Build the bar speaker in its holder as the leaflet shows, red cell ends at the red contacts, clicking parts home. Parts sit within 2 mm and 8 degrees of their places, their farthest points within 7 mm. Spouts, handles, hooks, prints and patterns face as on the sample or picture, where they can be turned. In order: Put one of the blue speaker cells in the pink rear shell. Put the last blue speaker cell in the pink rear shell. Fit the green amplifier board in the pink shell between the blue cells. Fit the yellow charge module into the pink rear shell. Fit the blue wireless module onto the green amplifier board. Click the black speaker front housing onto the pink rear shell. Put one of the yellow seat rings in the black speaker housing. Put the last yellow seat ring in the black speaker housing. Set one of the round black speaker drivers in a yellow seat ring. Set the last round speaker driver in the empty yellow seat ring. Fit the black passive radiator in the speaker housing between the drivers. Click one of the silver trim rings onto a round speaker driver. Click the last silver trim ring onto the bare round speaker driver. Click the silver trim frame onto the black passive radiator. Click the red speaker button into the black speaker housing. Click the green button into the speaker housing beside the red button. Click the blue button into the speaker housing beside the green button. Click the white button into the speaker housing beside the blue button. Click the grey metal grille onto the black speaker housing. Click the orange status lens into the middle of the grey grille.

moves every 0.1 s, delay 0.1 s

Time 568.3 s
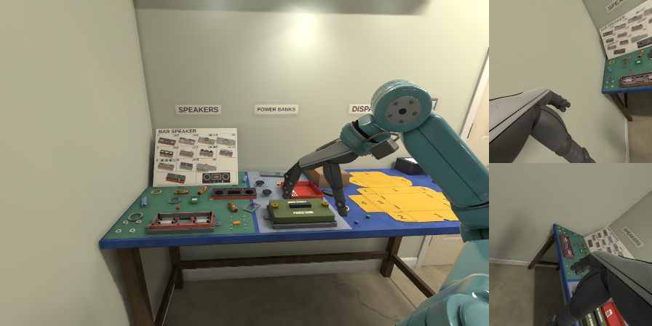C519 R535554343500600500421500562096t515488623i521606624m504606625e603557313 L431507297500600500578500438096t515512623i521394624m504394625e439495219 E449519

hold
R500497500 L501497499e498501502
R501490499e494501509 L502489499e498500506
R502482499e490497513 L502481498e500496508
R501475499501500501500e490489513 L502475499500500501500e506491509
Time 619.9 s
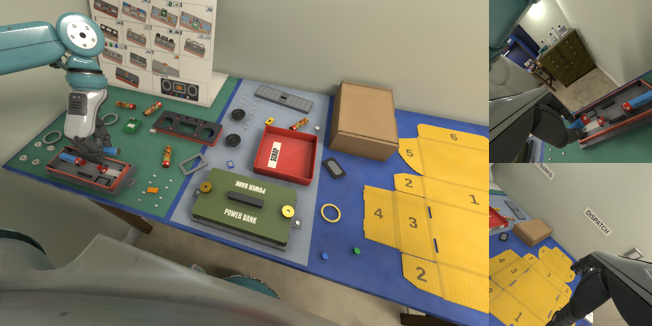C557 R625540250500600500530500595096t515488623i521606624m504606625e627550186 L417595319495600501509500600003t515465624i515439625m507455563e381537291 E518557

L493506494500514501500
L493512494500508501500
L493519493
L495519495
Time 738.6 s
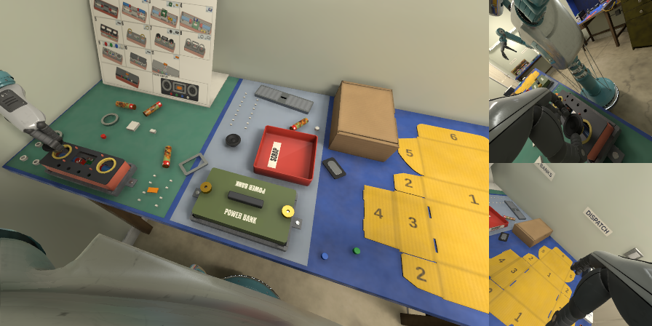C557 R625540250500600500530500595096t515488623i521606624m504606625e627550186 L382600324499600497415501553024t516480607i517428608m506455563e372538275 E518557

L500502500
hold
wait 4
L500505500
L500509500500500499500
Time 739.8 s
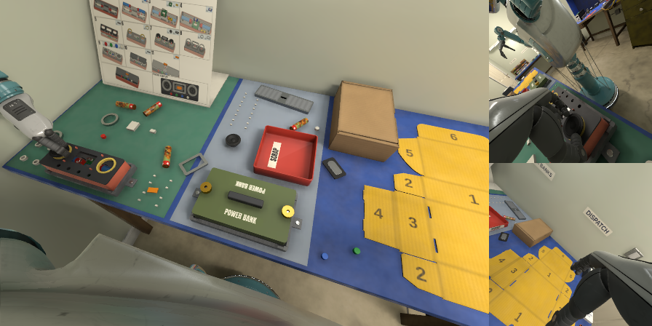C557 R625540250500600500530500595096t515488623i521606624m504606625e627550186 L382605324500600497415502553024t516480607i517428608m506455563e372538276 E518557

L500503500
L500503500
L501503500
L501503500
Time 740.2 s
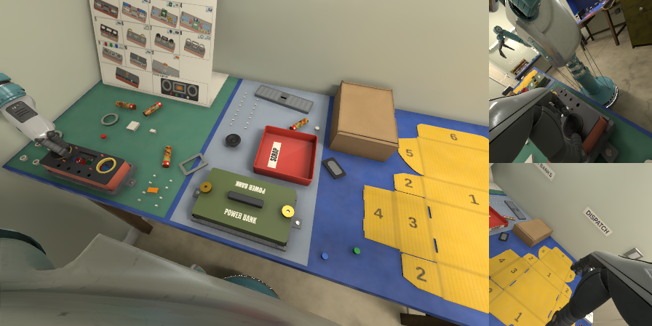C557 R625540250500600500530500595096t515488623i521606624m504606625e627550186 L382606324500600497415502553024t516480607i516428608m506455563e372539276 E518557

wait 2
L500502500t500493498i501507498
L500500500t500500501i500501500
Lt500501500i500499500
Lt500502500i500498500
Lt499503500i500497500
L500499499t499505501i499494500m500501503
L500494499t499503500m500500506
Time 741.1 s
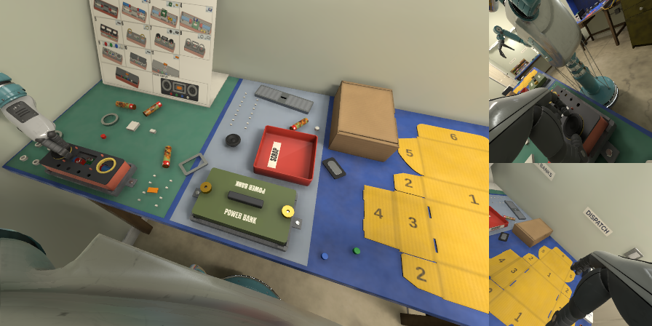C557 R625540250500600500530500595096t515488623i521606624m504606625e627550186 L383606324500600497415502553027t516482607i516426608m506455563e372539276 E518557

L500489500t500501500m500500506
L500486501i500499499m500500506
L499487500m500501505
L499492500m500501504
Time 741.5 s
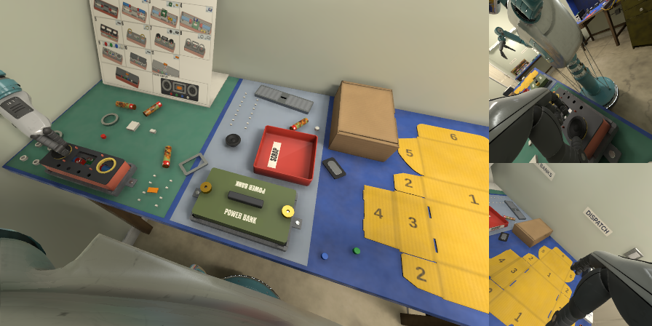C557 R625540250500600500530500595096t515488623i521606624m504606625e627550186 L383603324500600497415502553031t516485607i516421608m506455570e372538275 E518557

L500497500
hold
Lm500500501
hold
L505497500
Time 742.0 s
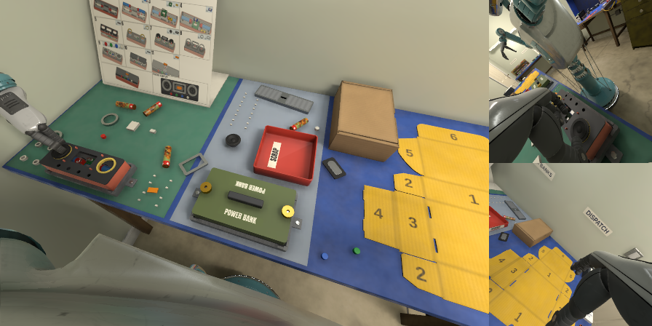C557 R625540250500600500530500595096t515488623i521606624m504606625e627550186 L382600324500600497415502553031t516485607i516421607m506457574e372538275 E518557

L513491502
L525490504
L539493506
L549497507
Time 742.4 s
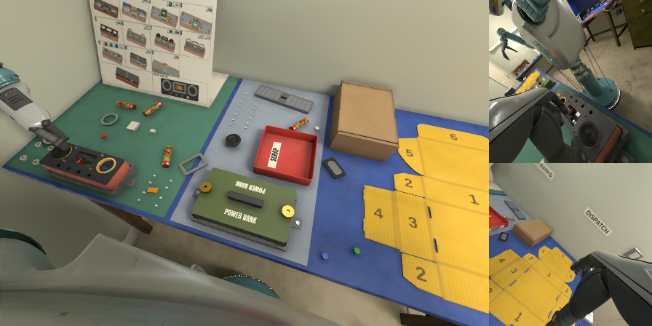C557 R625540250500600500530500595096t515488623i521606624m504606625e627550186 L388598325500600497415501553031t516485607i516421607m506457574e372538275 E518557

L554499508
L556499508
L556500508
L556500509e512497524
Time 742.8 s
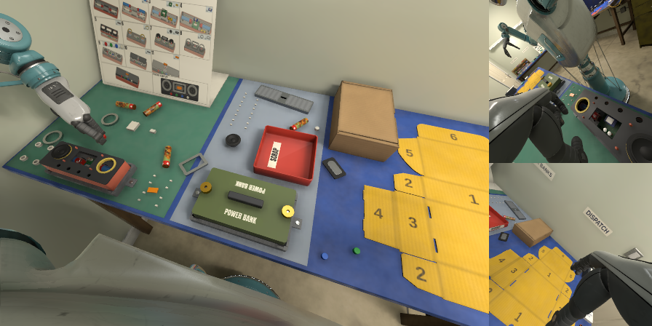C557 R625540250500600500530500595096t515488623i521606624m504606625e627550186 L410597328499600497415501553031t516485607i516421607m506457574e374538280 E518557

L556500509
L556499509
L556500507
L556500508
